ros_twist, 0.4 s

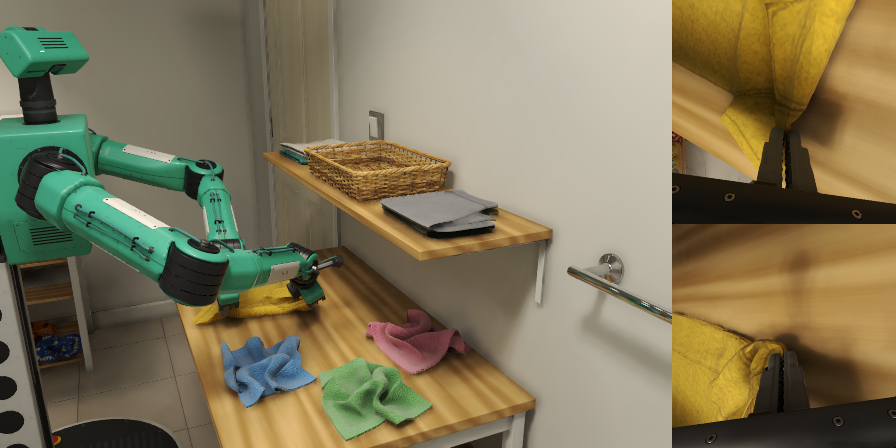R 631 -208 38, 32 56 -76, 21 -83 -52, 2. L 409 -170 36, -1 48 -88, 0 -88 -48, 4. Base. Camera 193 -1525 679, 35 89 -30, 93 -37 -2

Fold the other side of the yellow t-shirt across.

right_twist: {linear: {x: -0.002, y: -0.012, z: -0.007}, angular: {x: 0.01, y: 0.00, z: 0.00}}
right_gripper: {position: 0.000}
left_twist: {linear: {x: 0.002, y: -0.008, z: -0.006}, angular: {x: 0.00, y: 0.00, z: 0.00}}
left_gripper: {position: 0.006}
cmd_vel: {linear: {x: 0.000, y: 0.000}, angular: {z: 0.000}}
